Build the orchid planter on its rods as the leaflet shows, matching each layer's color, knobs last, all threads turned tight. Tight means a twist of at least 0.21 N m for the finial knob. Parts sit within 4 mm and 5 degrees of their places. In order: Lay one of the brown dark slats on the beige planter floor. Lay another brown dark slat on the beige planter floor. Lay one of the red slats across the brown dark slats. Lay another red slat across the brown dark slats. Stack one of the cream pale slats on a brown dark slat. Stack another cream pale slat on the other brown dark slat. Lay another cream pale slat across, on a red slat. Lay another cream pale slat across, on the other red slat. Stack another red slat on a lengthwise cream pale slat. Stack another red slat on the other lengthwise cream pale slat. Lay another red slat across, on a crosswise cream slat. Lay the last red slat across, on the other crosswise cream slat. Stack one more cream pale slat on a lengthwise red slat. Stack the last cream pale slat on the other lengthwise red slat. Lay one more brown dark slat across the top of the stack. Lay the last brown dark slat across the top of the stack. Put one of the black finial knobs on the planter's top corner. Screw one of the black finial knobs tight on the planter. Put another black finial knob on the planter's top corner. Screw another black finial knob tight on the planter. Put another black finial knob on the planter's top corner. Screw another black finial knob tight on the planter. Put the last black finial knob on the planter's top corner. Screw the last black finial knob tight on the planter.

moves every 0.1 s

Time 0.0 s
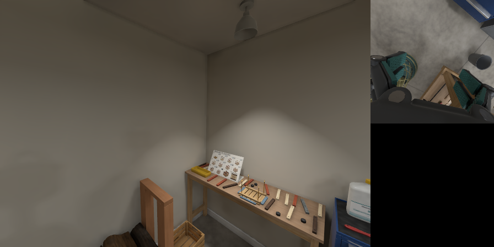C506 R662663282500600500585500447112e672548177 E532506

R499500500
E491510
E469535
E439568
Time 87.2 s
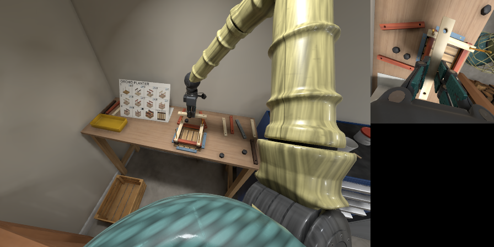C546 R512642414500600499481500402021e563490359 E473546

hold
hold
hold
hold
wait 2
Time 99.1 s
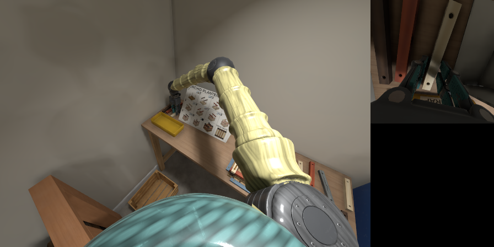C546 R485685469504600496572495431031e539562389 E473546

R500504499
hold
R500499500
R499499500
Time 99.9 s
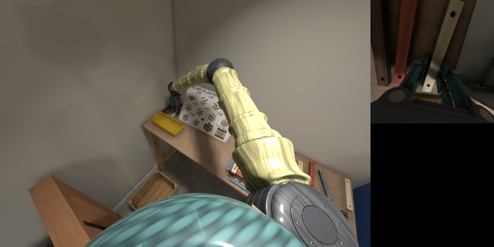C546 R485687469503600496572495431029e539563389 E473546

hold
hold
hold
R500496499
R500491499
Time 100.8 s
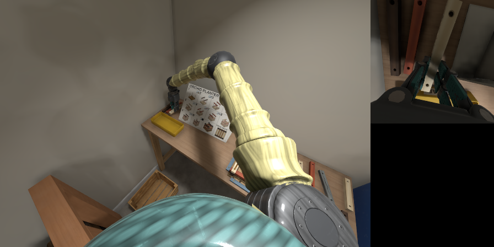C546 R482675469503600496572495431021e539554388 E473546

R474461467
R472466455501500501500e499453489
R474471449501500501500e499453487
R478472445501500501500e502454486
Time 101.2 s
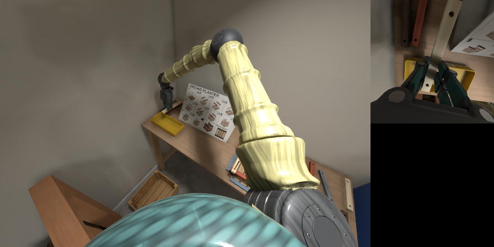C546 R470660452502600499572498430021e540534383 E473546

R488474442500503501500e506454484
R501477439500509501500e509453481
R514481439499516501500e512453478
R525485442499522500500e512454476
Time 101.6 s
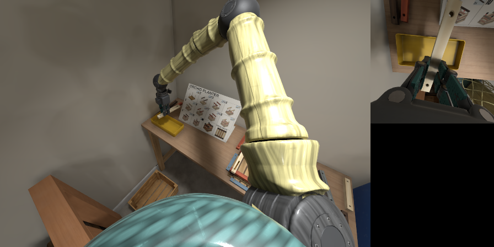C546 R467651429500600501565501424021e543513375 E473546

R532488444499526500500e510455474
R535489445499527500500e507457473
R536490445499527500500e504458471
R536490445499527499500e499459468
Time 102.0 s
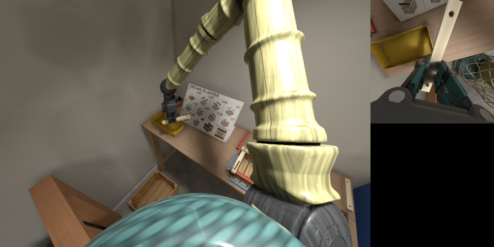C546 R482646402499600501528501404021e546493363 E473546

R535490446499526499500e495461466
R534490448499525499500e492464466
R530491454499522499500e492470470
R524493463499519499500e492477475
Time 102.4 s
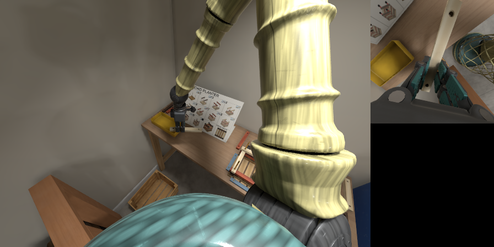C546 R496642380500600501493501400021e543477348 E473546

R517496473499514500500e494485482
R511498483499509500500
R506498492
R502499497
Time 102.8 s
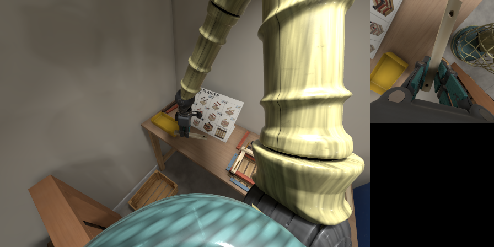C546 R502640372500600500478500402021e541472342 E473546

hold
hold
R500500500 B499500499
B494500490
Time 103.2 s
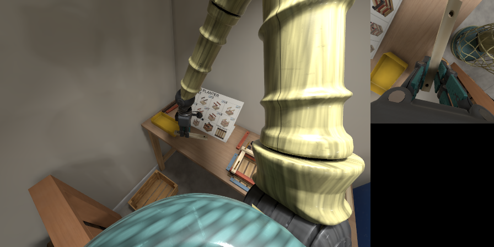C546 R502640372500600500478500402021e541473342 E473546

B484500476
R502498498501501500500 B474501461
R504497496 B465502447
B458502438
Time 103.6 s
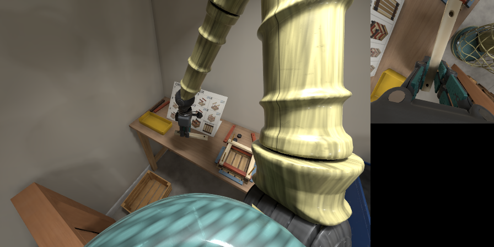C546 R502640371500600500477500403021e540472341 E473546

B454503433
R500499499 B455503432
B456503436
R499500500 B461502444
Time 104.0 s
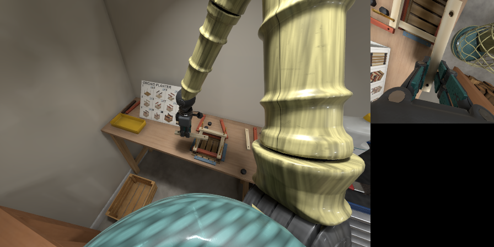C546 R502640372500600500477500403021e540472342 E473546

B468501454
R497500500 B478501468
R496501501 B488500483
hold
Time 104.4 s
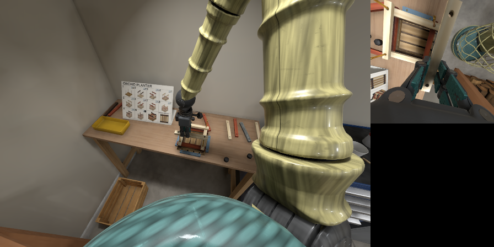C546 R502640372500600501477501403021e540472343 E473546

R497501502
hold
hold
hold
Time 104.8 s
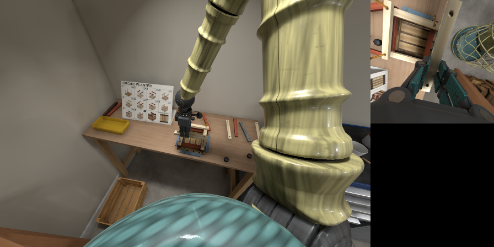C546 R502640372500600500477500403021e540472342 E473546

hold
hold
hold
hold
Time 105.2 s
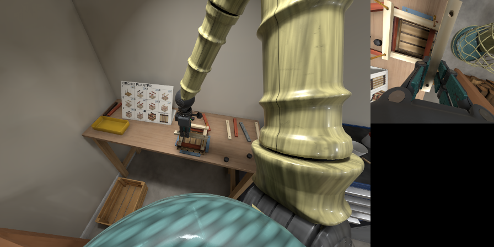C546 R502640372500600500477500403021e540472342 E473546

R501502499
R501505500
R501507500
R501506500
